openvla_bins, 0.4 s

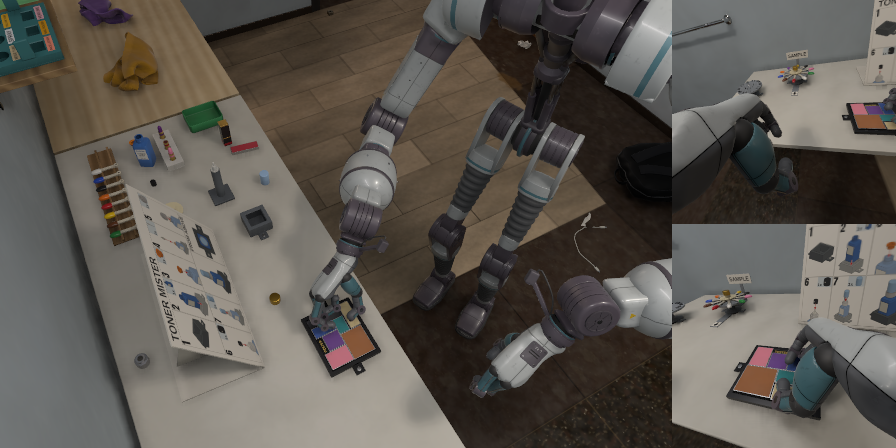R 13 235 1242, 24 91 33, -90 34 -28, 16, tips 25 32 133, 25 83 135, 9 55 84. L 300 297 1075, -29 41 86, 59 -64 50, 26, tips 24 -26 133, 25 -90 135, 9 -54 93. Base. Camera 1166, 1 -59 -81

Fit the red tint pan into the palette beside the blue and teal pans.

128 127 127 128 128 128 34 128 128 128 128 128 128 128 128 132 128 128 128 128 128 128 57 128 128 128 128 128 128 128 128 128 128 128 128
